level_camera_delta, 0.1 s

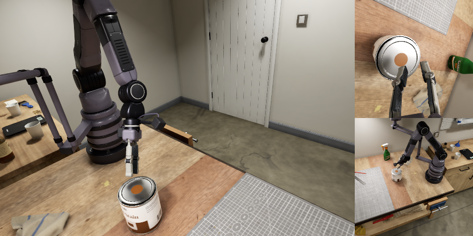R -159 359 428, -9 87 -49, -16 -50 -85, 24. Camera 1418, -5 46 89, 99 11 0

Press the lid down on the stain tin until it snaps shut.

R501470507501500500536
